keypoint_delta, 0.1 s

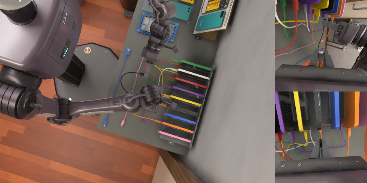R 84 1227 81, 20 98 -6, -29 0 -96, 7. L 35 1173 202, -25 58 -78, -18 -82 -55, 16. Base. Camera 1334, 0 99 10, 100 0 0

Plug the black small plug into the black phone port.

R505504499498499493502499506 L500500500503513509497487492 B500500500
